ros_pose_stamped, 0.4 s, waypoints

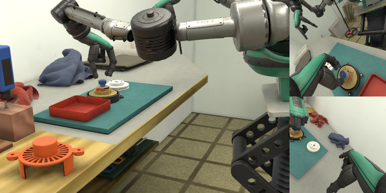R 429 -279 208, 0 0 -100, 100 0 0, 72, tips 15 -12 123, 16 105 124, 6 44 74, -10 40 67, -22 39 60. L 559 20 104, 0 0 -100, 56 83 0, 32, tips 15 -23 125, 24 -70 125, 7 -70 125, -10 -40 66, -22 -39 60. Base. Camera 170 1009 339, 24 -93 -28, -97 -24 -2
right_pose: {position: {x: 0.4288, y: -0.2794, z: 0.2077}, orientation: {x: -0.707, y: -0.707, z: 0.000, w: 0.000}}
right_gripper: {position: 0.0719}
right_thumb: {thumb_x: 0.0151, thumb_y: -0.0123, thumb_z: 0.1230}
right_index: {index_x: 0.0156, index_y: 0.1055, index_z: 0.1238}
right_middle: {middle_x: 0.0059, middle_y: 0.0437, middle_z: 0.0744}
right_ring: {ring_x: -0.0101, ring_y: 0.0398, ring_z: 0.0665}
right_little: {little_x: -0.0217, little_y: 0.0392, little_z: 0.0601}
left_pose: {position: {x: 0.5592, y: 0.0204, z: 0.1044}, orientation: {x: 0.294, y: 0.956, z: 0.001, w: 0.001}}
left_gripper: {position: 0.0321}
left_thumb: {thumb_x: 0.0150, thumb_y: -0.0233, thumb_z: 0.1246}
left_index: {index_x: 0.0236, index_y: -0.0703, index_z: 0.1251}
left_middle: {middle_x: 0.0068, middle_y: -0.0705, middle_z: 0.1250}
left_ring: {ring_x: -0.0100, ring_y: -0.0400, ring_z: 0.0661}
left_little: {little_x: -0.0217, little_y: -0.0389, little_z: 0.0598}
base: {forward: 0.0000, left: 0.0000, turn_left: 0.000}

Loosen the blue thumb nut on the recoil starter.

right_pose: {position: {x: 0.4288, y: -0.2795, z: 0.2076}, orientation: {x: -0.707, y: -0.707, z: 0.000, w: 0.000}}
right_gripper: {position: 0.0718}
right_thumb: {thumb_x: 0.0149, thumb_y: -0.0120, thumb_z: 0.1231}
right_index: {index_x: 0.0157, index_y: 0.1056, index_z: 0.1242}
right_middle: {middle_x: 0.0059, middle_y: 0.0436, middle_z: 0.0743}
right_ring: {ring_x: -0.0099, ring_y: 0.0404, ring_z: 0.0672}
right_little: {little_x: -0.0210, little_y: 0.0392, little_z: 0.0608}
left_pose: {position: {x: 0.5605, y: 0.0219, z: 0.0817}, orientation: {x: 0.293, y: 0.956, z: 0.001, w: 0.001}}
left_gripper: {position: 0.0320}
left_thumb: {thumb_x: 0.0154, thumb_y: -0.0233, thumb_z: 0.1241}
left_index: {index_x: 0.0235, index_y: -0.0703, index_z: 0.1251}
left_middle: {middle_x: 0.0068, middle_y: -0.0706, middle_z: 0.1250}
left_ring: {ring_x: -0.0100, ring_y: -0.0401, ring_z: 0.0668}
left_little: {little_x: -0.0215, little_y: -0.0389, little_z: 0.0599}
base: {forward: 0.0001, left: -0.0001, turn_left: 0.000}
